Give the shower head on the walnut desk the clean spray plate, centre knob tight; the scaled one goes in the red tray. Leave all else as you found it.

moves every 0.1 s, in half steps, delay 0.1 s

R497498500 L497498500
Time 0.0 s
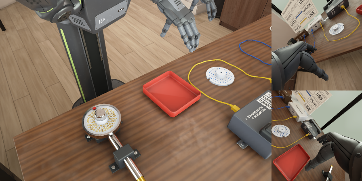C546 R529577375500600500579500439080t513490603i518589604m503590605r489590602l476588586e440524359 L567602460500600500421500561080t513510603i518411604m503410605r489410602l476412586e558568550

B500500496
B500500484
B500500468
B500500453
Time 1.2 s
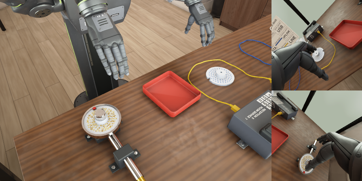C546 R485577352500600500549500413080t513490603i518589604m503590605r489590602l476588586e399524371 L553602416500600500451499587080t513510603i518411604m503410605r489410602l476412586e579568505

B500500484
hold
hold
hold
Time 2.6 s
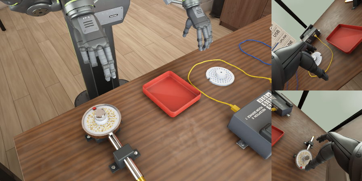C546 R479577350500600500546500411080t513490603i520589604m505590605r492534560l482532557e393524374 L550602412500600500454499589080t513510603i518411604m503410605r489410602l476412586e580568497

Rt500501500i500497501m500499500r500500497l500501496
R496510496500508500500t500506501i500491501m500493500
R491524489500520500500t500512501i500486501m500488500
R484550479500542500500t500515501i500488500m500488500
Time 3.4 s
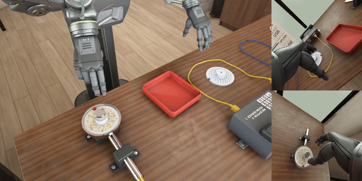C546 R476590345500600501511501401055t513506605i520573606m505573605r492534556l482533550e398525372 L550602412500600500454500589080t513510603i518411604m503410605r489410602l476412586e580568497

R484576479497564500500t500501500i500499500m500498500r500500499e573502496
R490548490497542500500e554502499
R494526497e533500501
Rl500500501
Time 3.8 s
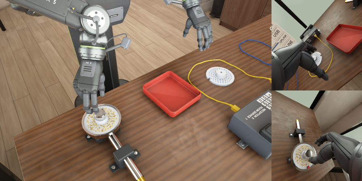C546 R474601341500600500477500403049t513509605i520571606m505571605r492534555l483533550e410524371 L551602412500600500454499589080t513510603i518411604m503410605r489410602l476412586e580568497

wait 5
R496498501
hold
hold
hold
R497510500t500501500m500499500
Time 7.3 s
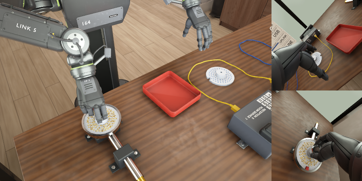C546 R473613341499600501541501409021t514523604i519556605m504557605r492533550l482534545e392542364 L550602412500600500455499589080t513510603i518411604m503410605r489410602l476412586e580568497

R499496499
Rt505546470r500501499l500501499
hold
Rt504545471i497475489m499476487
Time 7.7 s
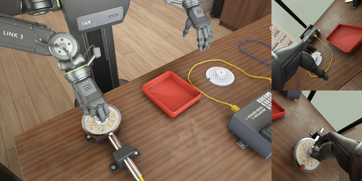C546 R473613341500600500560500420021t515522604i519556605m505557605r492534549l482534544e387546365 L550602412500600500454500589080t513510603i518411604m503410605r489410602l476412586e580568497

hold
Rt501526490i497488496m500487495
R499494499500498500500t501500500i496501500m501500500
R487496490t502499500i497503500m500501500
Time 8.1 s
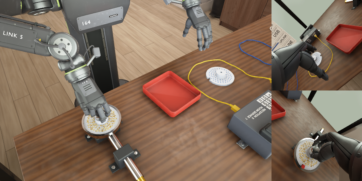C546 R473613341500600500560500420021t513522604i523555605m505557605r492534548l482535543e386546365 L550602412500600500454499589080t513510603i518411604m503410605r489410602l476412586e580568497

R467496477500500500500t502500500i499502500m500501500
R459498482t501500500i499502500m500502500
R465500511t499500499i499501500m500503500
R491500541t499492499i499508500m500508500r500500502l500499502
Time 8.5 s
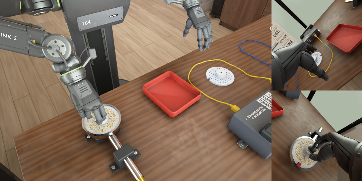C546 R470613338500600500560500420027t515519605i520559605m505558605r492534548l482535543e383547366 L551602412500600500454499589080t513510603i518411604m503410605r489410602l476412586e580568497

R522500555t498491500i500510500m500509500r500499505l500498504
R548500549t498494500i500506499m500505500
R563498527i502499500
R558498498r500500502l501500501
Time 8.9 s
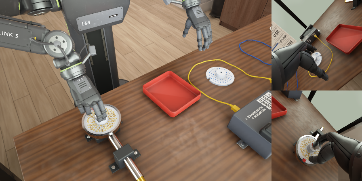C546 R471613344500600500560500420049t513512604i519574605m504572606r492533552l482533547e384547365 L550602411500600501454499589080t513510603i518411604m503410605r489410602l476412586e580568497

R539498468i501496500m501493499l501500501
R508498449t500501500i500495500m500498500l500500501
R475498442i500495500r500500501l500500501e479504505
R450500457m500501500l500500502
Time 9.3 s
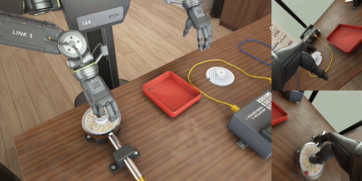C546 R478613341499600500560501420043t513511604i520569605m505566605r492533554l482533548e391547363 L551602412500600500454500589080t513510603i518411604m503410605r489410602l476412586e580568497

R435498478t496503500
R442500494t492508500r500501501
R462500502t495506500
R482498505500500500500t499502500
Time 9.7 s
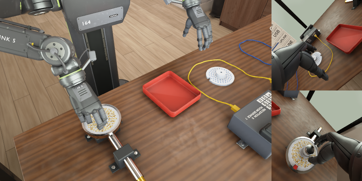C546 R470613336500600500560500420043t513511604i520567605m505567605r492533555l482533550e383548365 L550602412500600500454500589080t513510603i518411604m503410605r489410602l476412586e580568497

Rt501500500
hold
hold
R519500518500498500500t500503500i500497500m500498500
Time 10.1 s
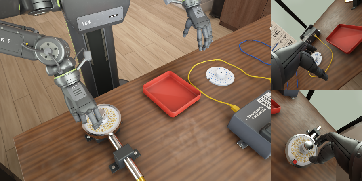C546 R467613337500600500560500420041t512513604i520567605m505567605r492534556l482533550e381548366 L550602412500600500454499589080t513510603i518411604m503410605r489410602l476412586e580568497

R536500532t500505500i500495500m500495500
R536500532i500495500
R523500519500502500500t500504500i500495500m500495500
Rt500504500i500495500m500496500
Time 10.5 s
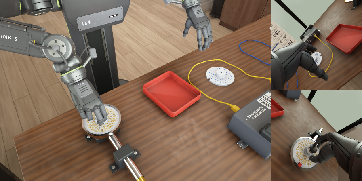C546 R472613340500600500561500420033t512516604i520562605m505563605r492534556l482533550e385548365 L550602412500600500454499589080t513510603i518411604m503410605r489410602l476412586e580568497

R500498503t500504500i500495500m500496500
Rt500501500i500495500m500496500
R499498501500496500500t500499500i499500500m500496500
R499498501500470500500t500504499i499498499m500499499e487498504
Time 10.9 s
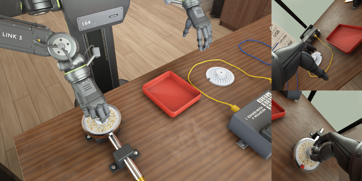C546 R473613341500600500560500420027t512518605i520558606m505559605r492534556l482533550e386547364 L550602412500600500454499589080t513510603i518411604m503410605r489410602l476412586e580568497

R499496501500440500500t501511498i499496499m500497499r500500498l500500499
R497492503500422500500t501515496i499493498m500496498l500500498
R499488501500422497500t501515496m500494498r499500497l501500498
R500488500499444496500i499492498l501500498
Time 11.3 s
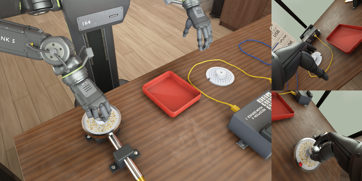C546 R473613341499600500578501437025t513520604i520558605m505558605r492534554l482533549e383548365 L550602412500600500454499589080t513510603i518411604m503410605r489410602l476412586e580568497

Rt500513497m500493498r500500498l501500498
Rr500500498
Rt498514496r500500498l500500498
R500490500500498500500
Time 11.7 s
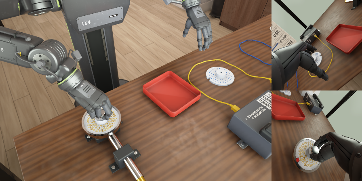C546 R473613341500600500591500458025t514520604i520558605m505558605r492534552l483533546e381549366 L550602412500600500454499589080t513510603i518411604m503410605r489410602l476412586e580568497

Rr500500498l500500498
hold
hold
R500492503r500501498l500501499
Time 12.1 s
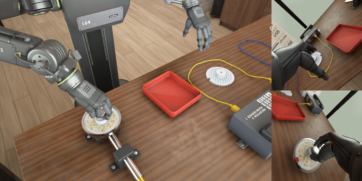C546 R473612341500600500591500459025t513519604i520558605m505558605r492534549l482533544e381549366 L550602412500600500454499589080t513510603i518411604m503410605r489410602l476412586e580568497

Rt500508498i500496499m500497498r500500499
Rt501500500i500500501m500499500r500500501l500500501
Rt500499500i500501500m500501500l500499501
Rt500498500i500502500m500502500r500500501
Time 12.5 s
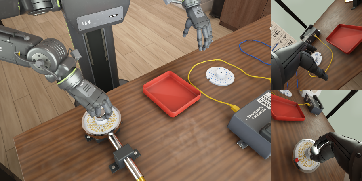C546 R473612341500600500591500459026t512519604i520558605m505557605r492534549l482534544e381549366 L550602412500600500454499589080t513510603i518411604m503410605r489410602l476412586e580568497

R499500501t500498500i500503499m500503500
Rt500498500i500503500m500503500
Rt500494500i500507500m500507500r500500502l501500501
Rt500495500
